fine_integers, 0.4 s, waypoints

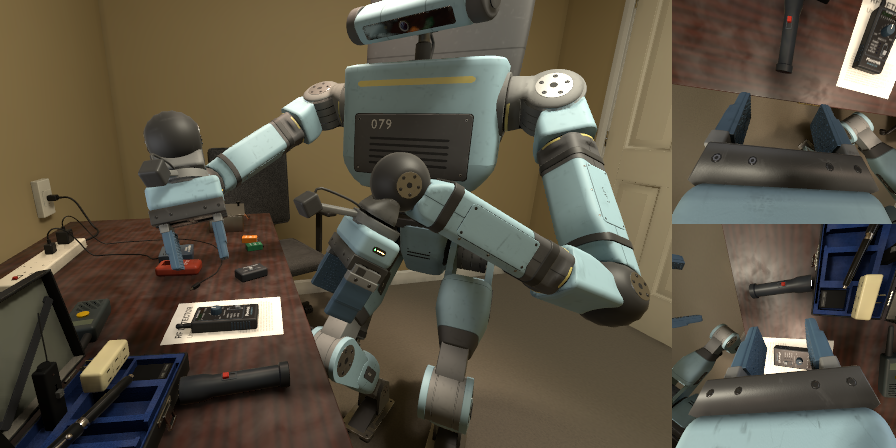R 673 -102 174, 17 41 -89, 74 -65 -16, 50. L 602 71 132, 35 -35 -87, -71 -70 0, 75. Camera 979 287 354, -84 -48 -27, -50 87 2
67251,-10221,17398,-25498,-11069,-4751,4974,60154,7074,13238,26377,-11005,7038,7487

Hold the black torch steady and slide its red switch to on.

done
